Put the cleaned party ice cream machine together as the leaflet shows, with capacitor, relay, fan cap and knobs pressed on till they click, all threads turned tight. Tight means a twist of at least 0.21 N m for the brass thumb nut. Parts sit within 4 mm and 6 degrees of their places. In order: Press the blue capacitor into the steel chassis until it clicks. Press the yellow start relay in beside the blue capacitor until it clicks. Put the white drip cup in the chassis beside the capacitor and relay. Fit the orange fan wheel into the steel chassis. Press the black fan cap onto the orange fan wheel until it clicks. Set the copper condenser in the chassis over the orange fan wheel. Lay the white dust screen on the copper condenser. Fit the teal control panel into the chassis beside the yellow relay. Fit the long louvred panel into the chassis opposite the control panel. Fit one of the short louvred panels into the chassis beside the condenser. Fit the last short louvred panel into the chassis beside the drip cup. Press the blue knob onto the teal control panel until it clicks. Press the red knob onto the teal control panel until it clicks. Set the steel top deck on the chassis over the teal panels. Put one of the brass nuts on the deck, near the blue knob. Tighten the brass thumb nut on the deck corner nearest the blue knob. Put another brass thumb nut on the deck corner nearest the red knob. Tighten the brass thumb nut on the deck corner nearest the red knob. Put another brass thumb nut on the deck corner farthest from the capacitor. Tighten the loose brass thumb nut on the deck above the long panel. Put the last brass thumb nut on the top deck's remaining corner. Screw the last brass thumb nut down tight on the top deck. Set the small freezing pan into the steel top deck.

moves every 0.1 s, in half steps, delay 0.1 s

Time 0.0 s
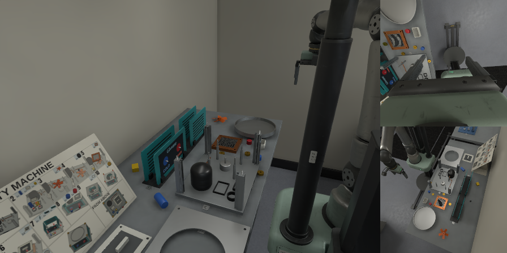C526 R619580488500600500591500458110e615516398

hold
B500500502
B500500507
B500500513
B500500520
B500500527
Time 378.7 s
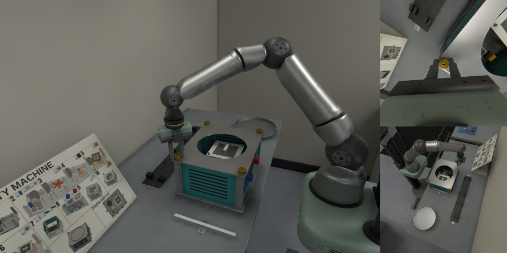C526 R482626437500600500598500520025e567540452

R500500500500612500500
R500500500500612500500
R500500500500604500500e497490472
R500500500500564500500
hold
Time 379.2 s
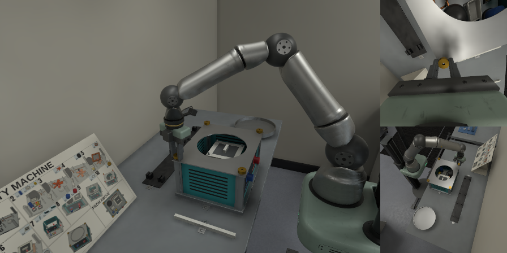C526 R482626437500600500568500426025e567536442

hold
R500500500500500500500
hold
R500500500500492500510
R500500500500452500509
R500500500500410500500
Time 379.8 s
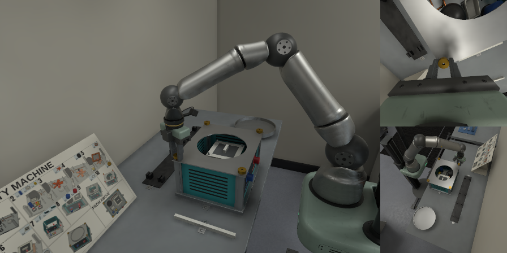C526 R482626437500600500578500437034e567536443

R500500500500392500500e502514533
R500500500500388500500
R500500500500388500500e501518536
R499500498500388500500
R501500502500388500500e499520537
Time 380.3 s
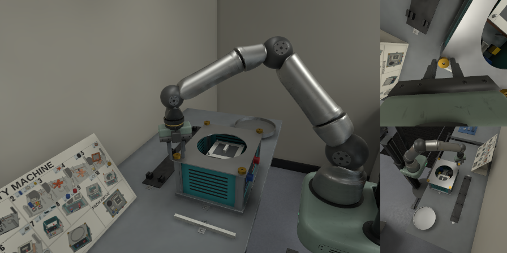C526 R482626437500600500592500538034e567540452

R500500500500388500500
R500500500500388500500e498524535
R500500500500388500500
R500500500500390500500e496530536
R500502500500390500500
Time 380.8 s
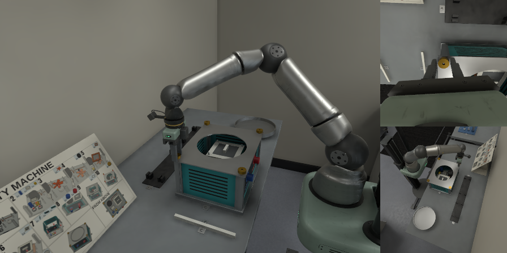C526 R482626437499600500521500598034e567545460

R500502500500388500500
R500500500500388500500e494532532
R500500500500388500500
R500502500500388500500e493536529
R500500500501388502500
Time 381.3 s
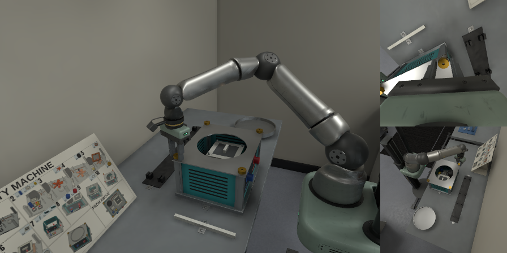C526 R482626436500600499417500556034e565556471

R501500502501388502500e492536524
R500500500500388500500
R499502498500388500500e490536519
R500500500500388500500
R501500502500388500500e491532516
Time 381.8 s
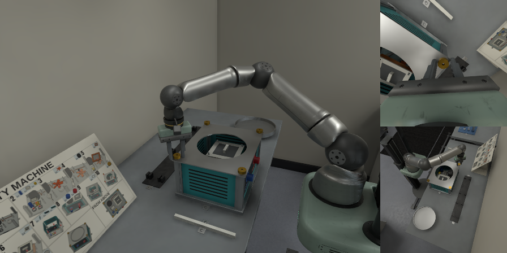C526 R482626437500600499407500462034e564564476

R500500500500388500500
R500502500500388500500e491534514
R500500500501390502500
R500500500501396502500e492530511
R500500500500436500500
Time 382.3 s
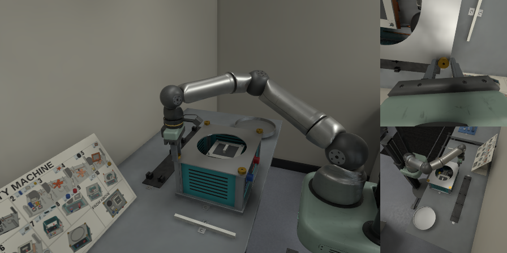C526 R482626437500600500488500401034e562572480

R500502500
R500500500500498500500
hold
R500500500500508500466
R500500500500548500500
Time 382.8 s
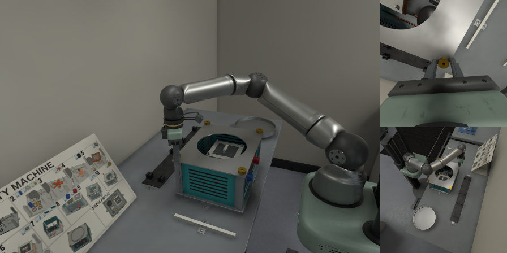C526 R482626437500600500505500400026e561575481

R500500500500590500500e504476491
R500500500500608500500
R500500500500612500500e507470487
R500500500500612500500
R500500500500612500500e507466483
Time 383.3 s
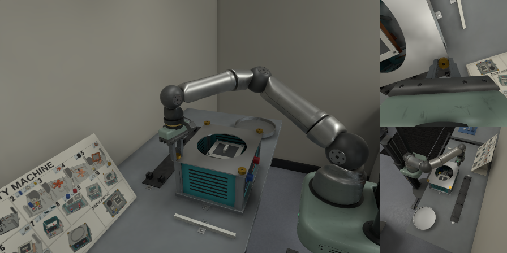C526 R482626437500600500420500441025e563567478

R499500498500612500500
R499500498500612500500e506468481
R499500498500612500500
R500500500500612500500e506468477
R499500498500612500500
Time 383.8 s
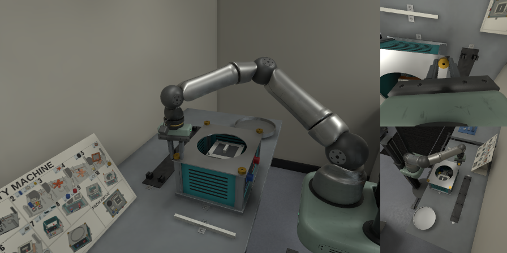C526 R482627437500600500406500533025e565559473

R499500498500612500500e504468473
R499500498500612500500
R500500500500612500500
R499500498500612500500e502470470
R499500498500612500500
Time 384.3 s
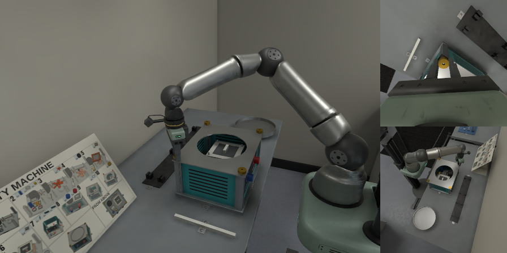C526 R482627437500600500496500600025e567548464

R499500498500612500500
R500500500500614500500e501476468
R500500500500614500500
R499500498500614500500
R499500498500616500500e500480466
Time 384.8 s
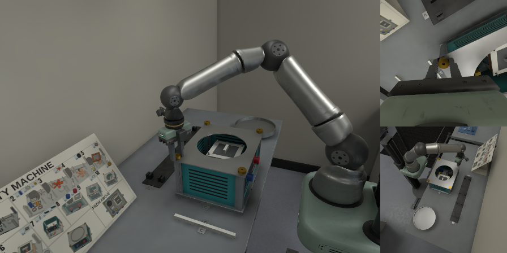C526 R482627437500600500580500561028e567542456

R499500498500614500500
R500500500500612500500
R500498500500606500500e500486470
R500498500500566500500
R501498502500524500500
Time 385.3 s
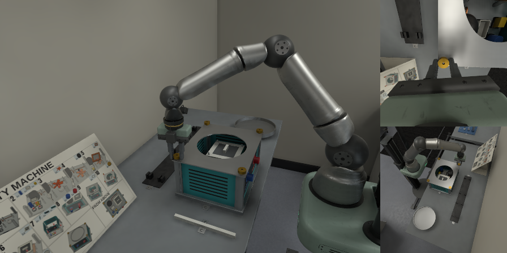C526 R482627437500600500593500462026e567537446

hold
hold
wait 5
R500498500500530500500
R500498500500556500500
R500498500500540500500
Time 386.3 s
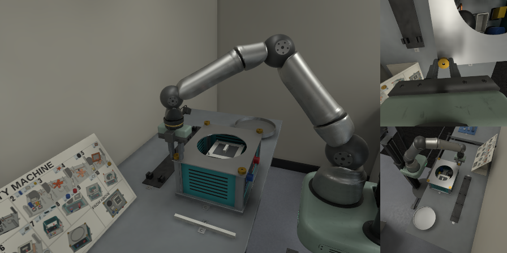C526 R482627437500600500588500452026e567537445

hold
R503498501500506500500
hold
hold
R503498501502502499512
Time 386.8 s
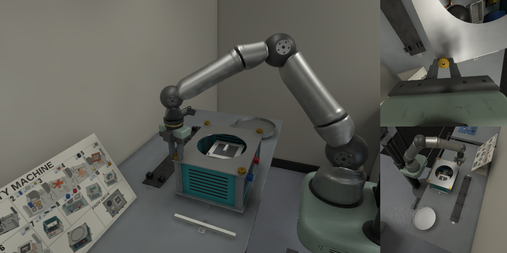C526 R482627437500600500578500438026e567536443

hold
R500498500500502500500
hold
R500500500
R500492500
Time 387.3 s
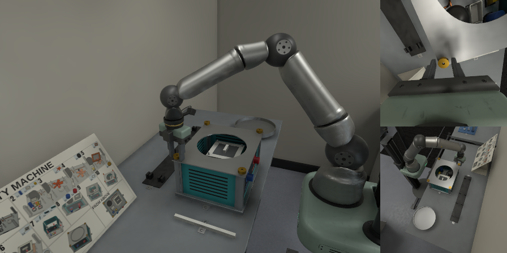C526 R482626437500600500578500437038e567536443

R500482500
R500476500
R500478500
R500488500
hold
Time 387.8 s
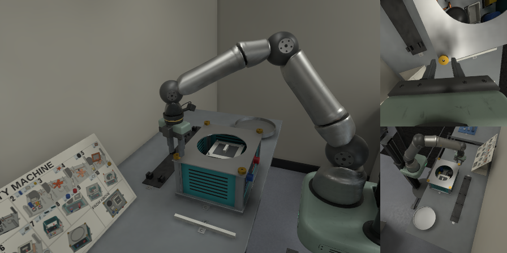C526 R482621437500600500577500437038e568535442

hold
hold
hold
R500502500
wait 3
R507490510500498500490e509498509
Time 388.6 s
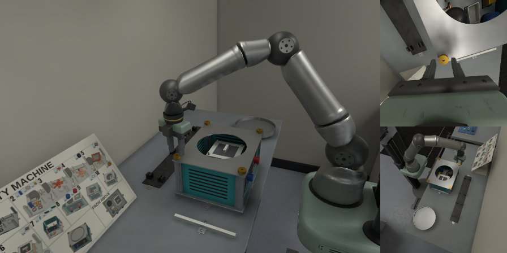C526 R482622437500600500578500437038e568535442

R519480524500496500500
R544476549500490500500
R567478571500486500500
R582484588500484500500
R589490596500482500500e573474514
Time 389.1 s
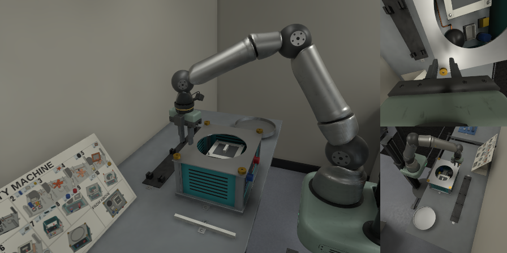C526 R496616452500600500584500445028e582528445

R591494599500482500500e570478513
R591496599499482498500e562482506
R590498597499480498500e555486505
R591500599500478500500e550490505
R593500600502478499500e547492507
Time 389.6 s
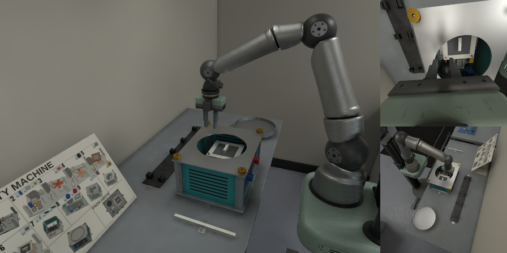C526 R521615481499600500593501462028e599524447

R593500598502478499500e542496512
R591500599500476500500
R591500599499476498500
R591500599499476498500
R591500599500476500500e537512532
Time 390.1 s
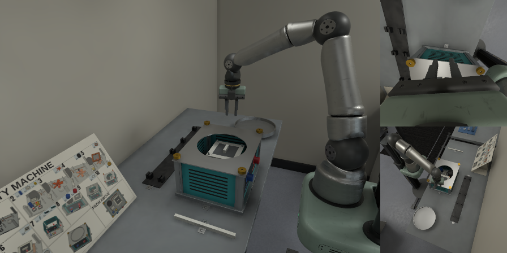C526 R546615509500600500599500484028e609524453

R591500599502476499500e540516538
R591502599502476499500
R590502597500476500500
R593500598500476500500
R593500598502476499500e539536552
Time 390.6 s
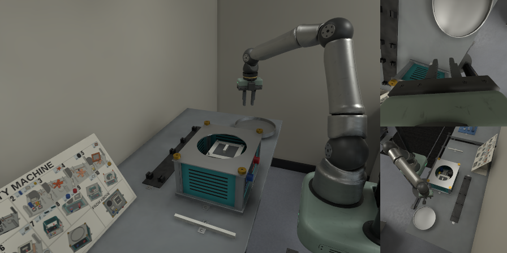C526 R571615537499600500600501507028e620530465

R591502599502476499500e541542555
R591508599500476500500e536548560
R591516599500476500500e533556562
R589530596502474499500e531564563
R584544591502474499500e526572563
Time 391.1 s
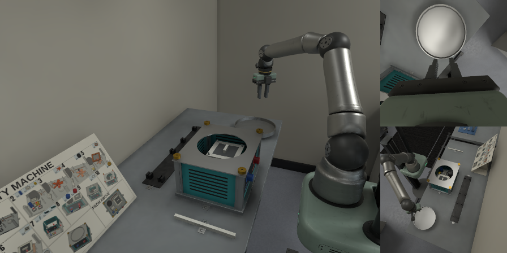C526 R594618562499600499596501528028e628541478

R576566584502476499500e524578562
R565588572502476499500
R544604549502480499500
R524606528502484499500
R508586511502490499500
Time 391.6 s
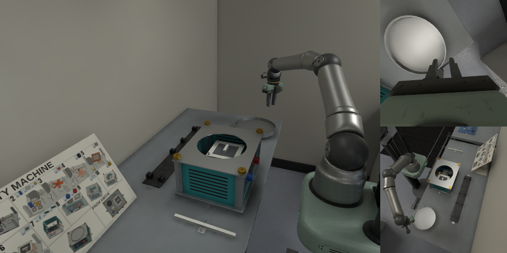C526 R612643581500600500587500550028e634565496

R500564504502494499500
R497538499
R499522498
R500508500
hold
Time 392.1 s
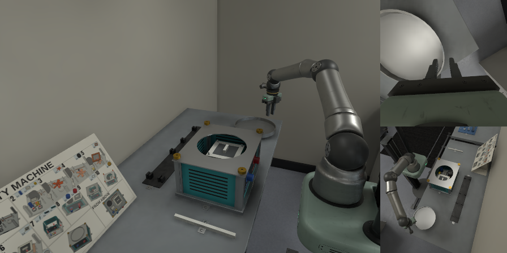C526 R612653582500600500585500552028e634569498

R500500500
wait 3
R499506503
R499514503498500501500
R499528503
R500540504e506526508
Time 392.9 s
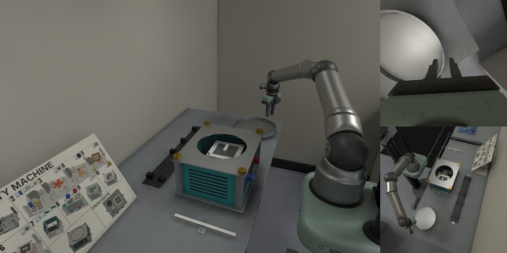C526 R612656582500600500585500552028e634571499

R499542503
R500538500
R498526501
R500518500
hold
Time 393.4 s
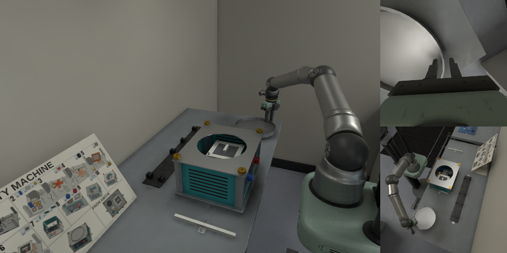C526 R612665583500600500585500552028e635576501

R500502500
hold
hold
R500500500500500500472
hold
hold
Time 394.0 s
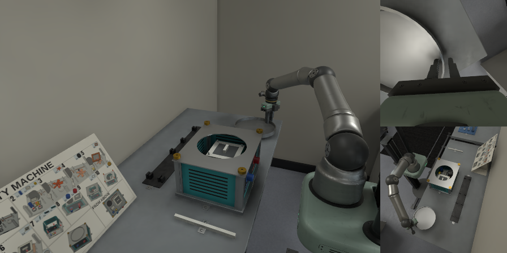C526 R612666583500600500585500552008e635576501

hold
hold
R500492500503500496500
R499482498506500490500
R496462497511500483500
R491444496516500474500
